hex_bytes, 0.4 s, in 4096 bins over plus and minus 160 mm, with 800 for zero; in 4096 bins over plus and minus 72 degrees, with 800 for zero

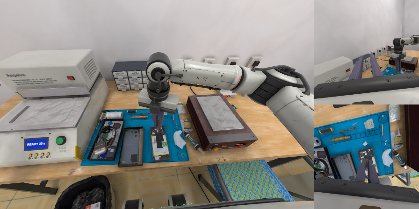R 4 387 256, 0 100 0, 95 0 -30, 9. L -370 126 195, 62 -1 79, 79 0 -62, 24. Base. Head -5 46. Camera 480, 0 72 70, 100 0 0

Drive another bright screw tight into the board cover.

80B80D7FC805800251FFF800800800800800800CFF800800800800800
